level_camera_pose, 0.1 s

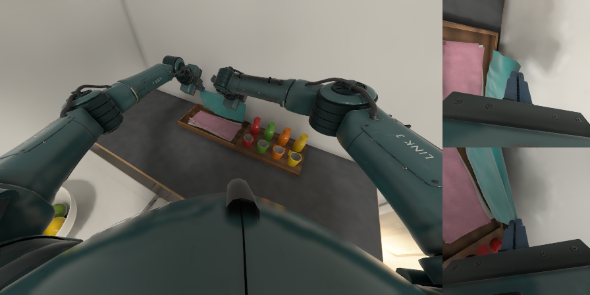R 84 383 560, 34 74 58, 38 -67 64, 2. L -94 382 664, 34 74 59, 36 -68 64, 2. Base. Head 6 52. Camera 530, 0 78 62, 100 0 0
R521596390534574558538433564002 L476595416534574559536432564002 B500500500 E500500

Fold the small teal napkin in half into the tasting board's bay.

R520599388533575557538434565003 L475599414533574558537433565003
